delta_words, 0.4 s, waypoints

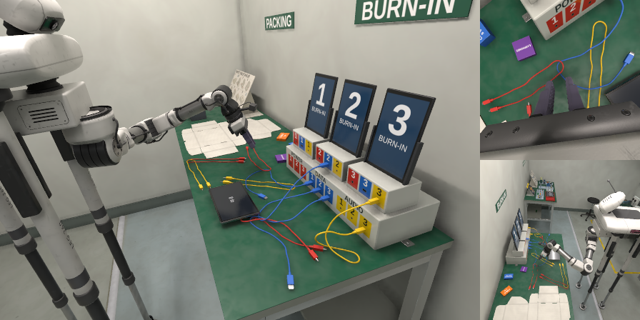R 8 417 967, 43 90 -3, -6 -1 -100, 21. Base. Camera 546, -4 45 89, 100 10 0

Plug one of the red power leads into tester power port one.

R left 77 down 79 away 99 tipnear 1 cw 7 tipright 4 B500500500
